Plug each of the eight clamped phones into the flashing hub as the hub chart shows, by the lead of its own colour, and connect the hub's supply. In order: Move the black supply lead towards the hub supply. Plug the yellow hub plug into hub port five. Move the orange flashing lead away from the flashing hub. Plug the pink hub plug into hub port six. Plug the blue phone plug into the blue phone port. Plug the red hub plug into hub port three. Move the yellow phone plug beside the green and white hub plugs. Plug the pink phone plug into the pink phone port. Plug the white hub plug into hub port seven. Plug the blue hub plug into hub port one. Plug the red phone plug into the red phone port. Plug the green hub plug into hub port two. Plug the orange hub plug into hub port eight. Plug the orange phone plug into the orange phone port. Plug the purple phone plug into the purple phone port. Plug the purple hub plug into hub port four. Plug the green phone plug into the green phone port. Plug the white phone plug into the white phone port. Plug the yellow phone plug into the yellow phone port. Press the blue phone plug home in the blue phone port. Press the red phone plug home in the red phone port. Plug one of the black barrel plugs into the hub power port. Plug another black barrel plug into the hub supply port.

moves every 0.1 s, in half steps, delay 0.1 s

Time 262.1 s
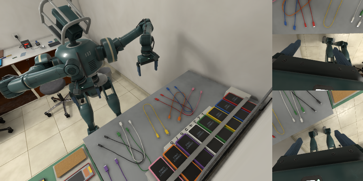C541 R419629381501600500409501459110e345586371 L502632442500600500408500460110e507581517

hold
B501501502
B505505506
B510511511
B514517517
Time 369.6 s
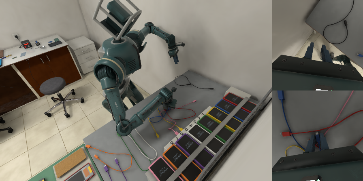C541 R535691410517594530588499452018e464662359 L570665516530594484454500411027e517608590

hold
hold
hold
R500500500500500500482
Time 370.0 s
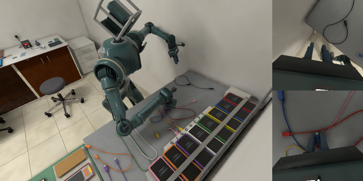C541 R535691410517594530588500452018e464662359 L570665516530594484454500411027e517608590

hold
hold
hold
hold
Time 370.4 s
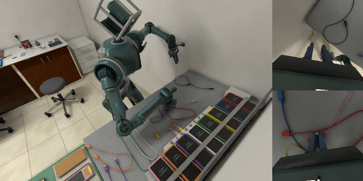C541 R535691410517594530588499452011e464662359 L570665516530594484454500411027e517608590

hold
R500482500
R504460500501504502500
R521444499502522499500
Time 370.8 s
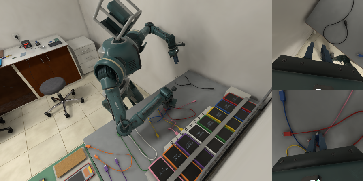C541 R536687410517594530587500451011e465661358 L570665516530594484454500411027e517608590

R540442498504542499500
R556450500503554497500
R564462499501562497500
R566472499501564497500
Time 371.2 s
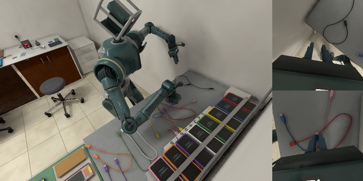C541 R545677410527593525568500427011e472660361 L570665516530594484454500411027e517608590

R566478499503566497500
R564480499502568495500
R561482498500568494500
R561482498500568496500
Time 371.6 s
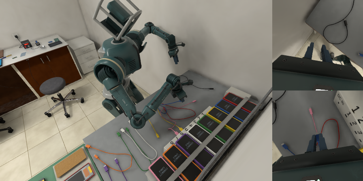C541 R558672410538592510524500403011e483661368 L570665516530594484454500411027e517608590

R561482498500568496500
R561480498498568494500
R561480498498566494500
R566480499498566494500
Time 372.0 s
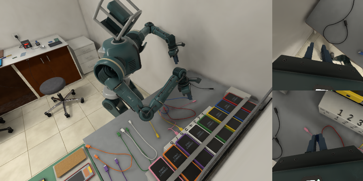C541 R572668410541591489474500403011e495659379 L570665516530594484454500411027e517608590

R570480497499564496500
R573480496499562496500
R577482490498556494500
R572492477499542496500
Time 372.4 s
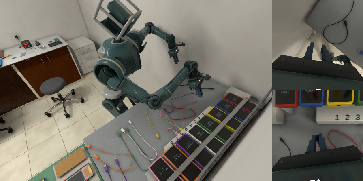C541 R589663408532589468429500429011e511647396 L570665516530594484454500411027e517608590

R559502465499524498500
R540506465499510498500
R525504476
R513502484
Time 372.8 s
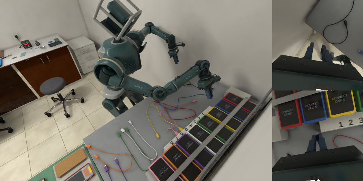C541 R598664403528589464421500438011e515641399 L570665516530594484454500411027e517608590

R505500492
hold
R502500499
hold
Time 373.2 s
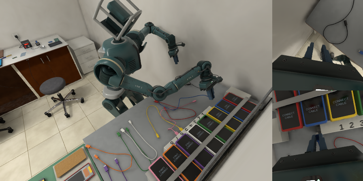C541 R599664401529589464422500438011e515639399 L570665516530594484454500411027e517608590

R500500500
hold
hold
R505500492500502500500
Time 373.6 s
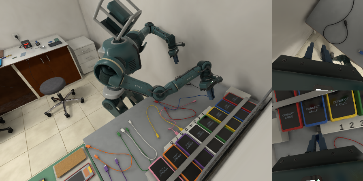C541 R599664401529589464422500438011e516639399 L570665516530594484454500411027e517608590

R509502484498504501500
R509500484
R507500489
hold
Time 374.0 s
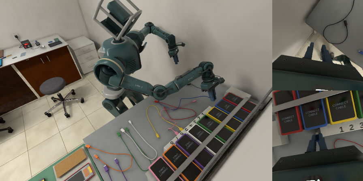C541 R600664398528589463421499439011e516638399 L570665516530594484454500411027e517608590

hold
hold
R501500497
R504500494
R505498492
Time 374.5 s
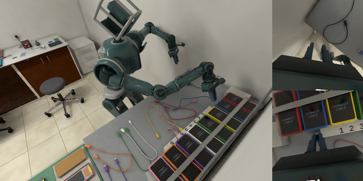C541 R601664397528589463421499439011e516637399 L570665516530594484454500411027e517608590

R506498493
R505500492
R505500492
R507500491
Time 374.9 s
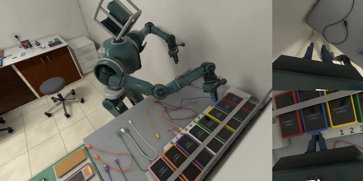C541 R602664396528589463421499439011e517636398 L570665516530594484454500411027e517608590

R509498490
R508498488
R511498485499502496500
R513498482
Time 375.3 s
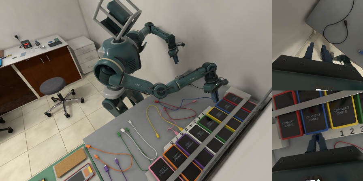C541 R603664395527589464421499439011e517635399 L570665517530594484454500411027e517608590

R514498482
hold
R508498488
R506498493496500495500
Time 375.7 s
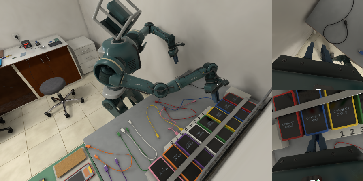C541 R603664395526590464421499439011e518634399 L570665517530594484454500411027e517608590

R503498497
R501498497
hold
hold
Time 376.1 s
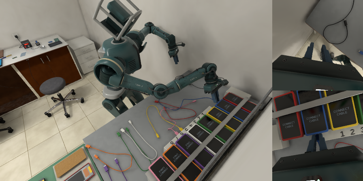C541 R603664395528589463421500439011e517635398 L570665516530594484454500411027e517608590

R501496497499500498512
hold
R502498499
hold
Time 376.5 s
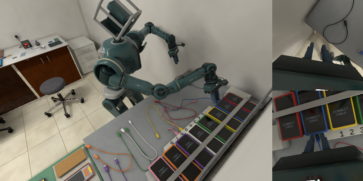C541 R603664394528588463421500439023e517636398 L570665516530594484454500411027e517608590

R501498502
R494484507
R485468512501498502500
R461458521503494501500
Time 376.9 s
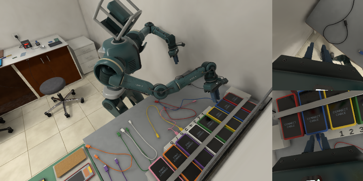C541 R602661396528589463421500439023e517635398 L570665516530594484454500411027e517608590

R435458527503488501500
R409480526503476503500e461556455
R396504520504468505500e447562439
R391520516505462507500e441540411
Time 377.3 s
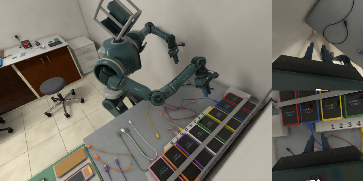C541 R584655401533590470432501427023e509646389 L570665516530594484454500411027e517608590

R389524518504458509500e438518399
R387526519504456511500e438510410
R389526518504456511500e436508422
R389524518504458509500e436494422
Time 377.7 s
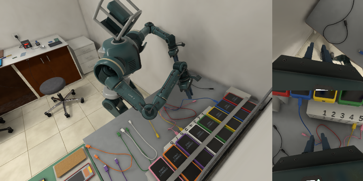C541 R564659404536592482454500411023e499649373 L570665516530594484454500411027e517608590

R389522518504462509500e439478423
R399520517504472509500e447470434
R417518512503484507500e459470449
R443514509501492504500e475476467
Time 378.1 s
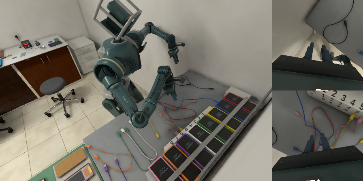C541 R541664408534594492478500403023e485644355 L570665516530594484454500411027e517608590

R466508506e487484482
R482504505e493486488
R490502502e497488493
Re500492496
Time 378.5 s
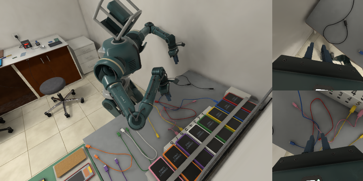C541 R536665409534594493479500402023e483641352 L570665516530594484454500411027e517608590

hold
hold
hold
B499500495
B495502481
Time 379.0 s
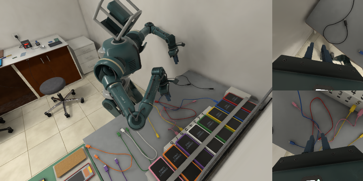C541 R535665409534594493478500402023e482640352 L570665516530594484453500411027e517608590

B491504463
B487505450
B486506446
B488505451
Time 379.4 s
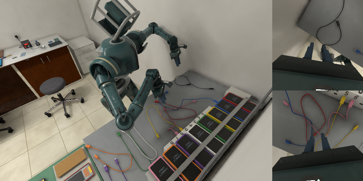C541 R525665403533594489468500405023e469640352 L571665505528594481444500417027e525608586

B492504465
B496501485
hold
hold
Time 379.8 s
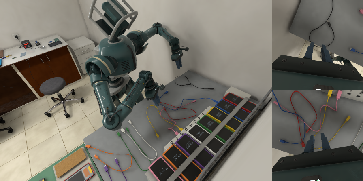C541 R516665399532594486460500408023e453641354 L572665498526594479437500422027e534608581

hold
hold
hold
R487500487e479484485 L488502484500502500500
R469500470e451468472 L473506465500510500500
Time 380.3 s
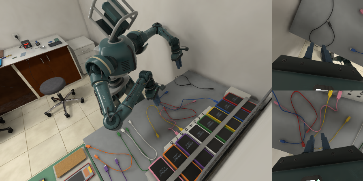C541 R516665399532594486460500408023e452639353 L571665498527594479437500422027e535608580

R445500447502500503500e417464465 L458508448500530500500
R429500432504500510500e392462467 L454508442500552500500
R418502422506500513500 L452508438500568500500
R413502415507500515500 L453508440500574500500
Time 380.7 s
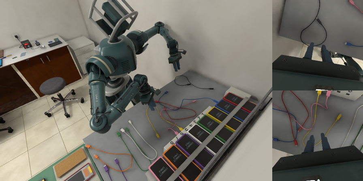C541 R506665389529595487460500408023e437633347 L564667488521594474422500437027e540605576

R412500413507500515500 L455508443500576500500
R413500415507500515500 L458508448500578500500
R425500426505502511500 L459508450498580501500e537480453
R440500443 L462506451498580501500
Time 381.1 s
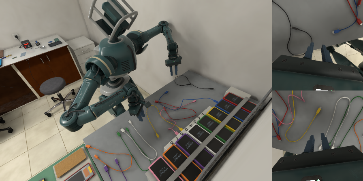C541 R487665371519598492460501408023e408620346 L554668476504594467401500489027e547602568

R462500462501500502500 L463506452500580500500
R477500479 L461508453500580500500
R490500488 L463508452500582500500
R494500494 L463506452500582500500e537490415
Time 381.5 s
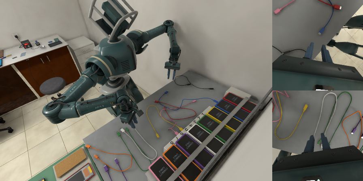C541 R477665361517598493460501408023e394609351 L545670465482594471415500553027e558599551

L463506452500580500500e532492409
R499500498 L461506453500580500500e528498409
L460508452498580501500e523508401
L460508452498580501500e516508398
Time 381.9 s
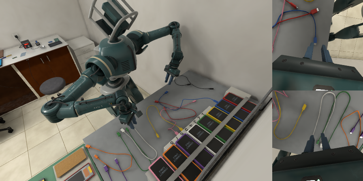C541 R477665361517598493460501408023e394609351 L536672455468594487461499592027e564598530

L459508450500578500500
L457508447499578498500
L455510443500576500500
L453510440500572500500e481510384
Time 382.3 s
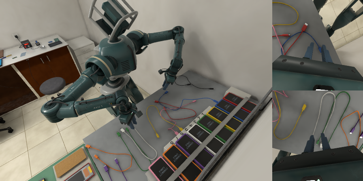C541 R477665361517598493460500408023e394609351 L527673444466594507519500598027e565601506

L451516441500562500500e474514391
L455522448500548500500e472518411
L468524461498526501500e478518438
L482520476497508499500
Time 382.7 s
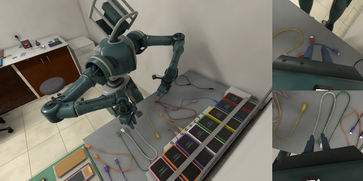C541 R477665361517598493460500408023e394609351 L518677432472594521557499582027e559605487

L491516489
L497510495
hold
hold
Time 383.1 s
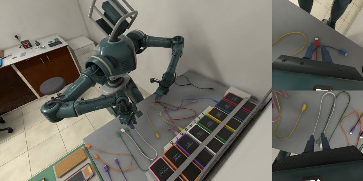C541 R477665361517598493460501408023e394609351 L516680429472594520558500581027e559606485

hold
L497522502500482500500
L492544503500464500500
L495548503500466500500
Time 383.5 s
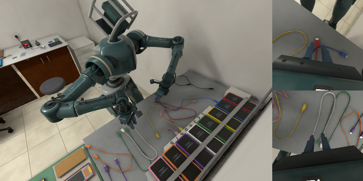C541 R477665361517598493460501408023e394609351 L515685430470594516547500588027e559609486

L498538501500476500500
L498530501500488500500e500508500
L500522500500496500473e499506498
hold
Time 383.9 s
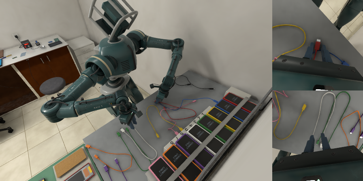C541 R477665361517598493460501408023e394609351 L515691430468594513537500593027e560611487

L500506500
hold
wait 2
L500484500500496500500
L504462495500490500500
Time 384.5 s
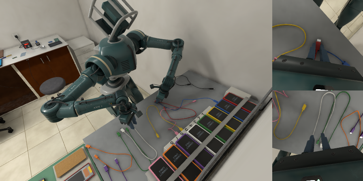C541 R477665361517598493460500408023e394609351 L515691430468594513537500593015e560612487

L516450480500470500500
L531456466500448500500e507474519
L538470459500434500500e506478517
L539482457498428501500e505480516
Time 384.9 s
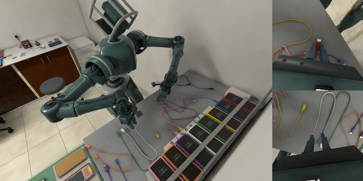C541 R477665361517598493460501408023e394609351 L518683426466594506515500599015e561607490

L539492457498426501500
L537494458500426500500
L535498462500426500500
L535498462499424498500e498476501
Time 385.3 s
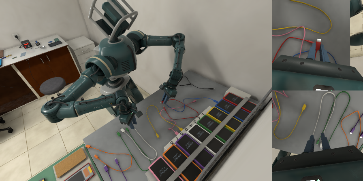C541 R477665361517598493460500408023e394610351 L526680417468594487462500592015e562604493

L535496462499424498500e494468490
L533496463500424500500e491468486
L533498463500424500500e487466480
L533498463500424500500
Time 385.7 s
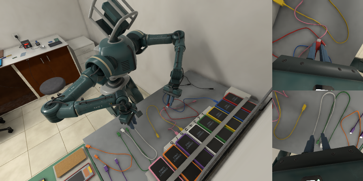C541 R477665361517598493460500408023e394609351 L535680407482594471414500552015e560597490

L533496463500424500500
L533496463498424501500
L535496459498424501500e469474451
L537500458500424500500
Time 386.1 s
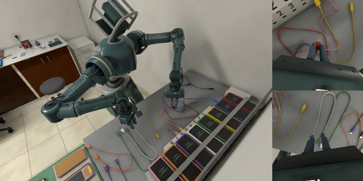C541 R477665361517598493460500408023e394609351 L541679400498594466400500505015e557593484

L539502454500426500500
L543508452500430500500
L543522452500446500500
L538534455499464498500e477558456
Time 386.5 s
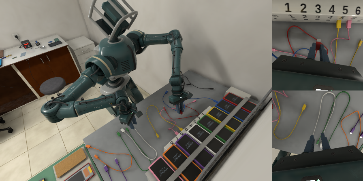C541 R477665361517598493460500408023e394609351 L551680389517594471415500448015e548594469

L530530465499482498500
L520516476
L512506485
L506502491500500500500
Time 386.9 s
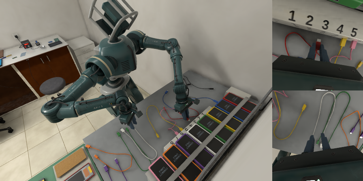C541 R477665361517598493460500408023e394609351 L556686382521594473421500438015e545603465

hold
hold
hold
L499500498
L500500493498502501500
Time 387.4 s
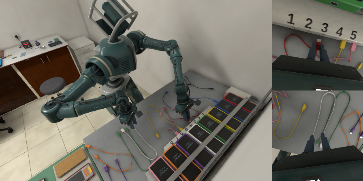C541 R477665361517598493460501408023e394609351 L557686381521594473421500438015e545603464

L501502490
L502502492
L504500491
L506498491
